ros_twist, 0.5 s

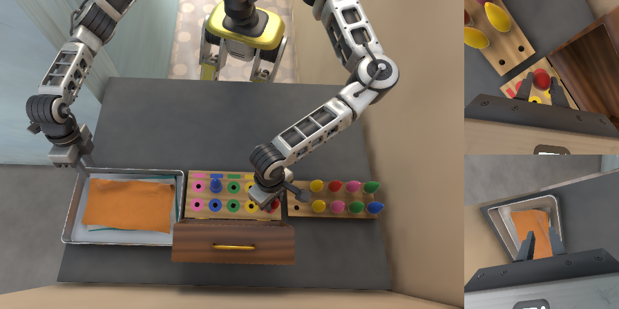R 660 -216 889, 31 10 -95, -89 -31 -32, 28. L 562 302 877, 14 28 -95, 89 -46 0, 33. Base. Camera 730 227 1561, -35 -11 -93, -35 94 2

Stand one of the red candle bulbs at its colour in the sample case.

right_twist: {linear: {x: 0.000, y: 0.000, z: 0.000}, angular: {x: 0.00, y: 0.00, z: 0.00}}
right_gripper: {position: 0.028}
left_twist: {linear: {x: 0.001, y: -0.001, z: -0.029}, angular: {x: 0.00, y: 0.00, z: 0.00}}
left_gripper: {position: 0.031}
cmd_vel: {linear: {x: 0.000, y: 0.000}, angular: {z: 0.000}}
